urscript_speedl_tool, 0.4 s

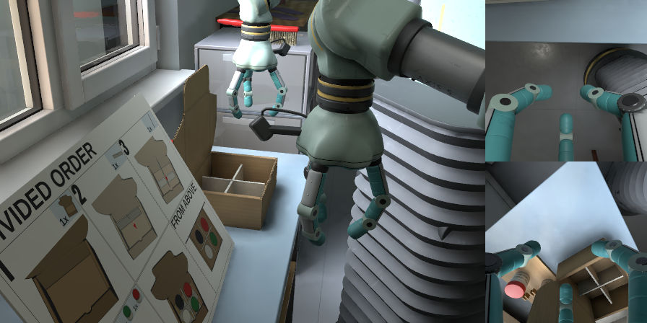R 30 330 1031, 0 100 2, 23 2 -97, 71, tips 0 -44 147, 38 22 146, -38 22 147. L 112 309 512, 0 100 0, -32 0 95, 40, tips 0 28 147, 24 -14 147, -24 -14 147. Base. Camera 1199, 1 41 91, 100 -2 0

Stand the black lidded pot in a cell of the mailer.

speedl(in_tool([-0.160, -0.163, -0.021, -0.03, 0.00, -0.79]), a=5) # right
rq_move(126) # right
set_thumb([0.000, 0.000, 0.000]) # right
set_index([0.000, 0.000, 0.000]) # right
set_middle([0.000, 0.000, 0.000]) # right
speedl(in_tool([0.000, 0.002, -0.001, 0.00, 0.00, 0.00]), a=5) # left
rq_move(183) # left
set_thumb([0.000, 0.000, 0.000]) # left
set_index([0.000, 0.000, 0.000]) # left
set_middle([0.000, 0.000, 0.000]) # left
set_base([0.000, 0.000, 0.000])
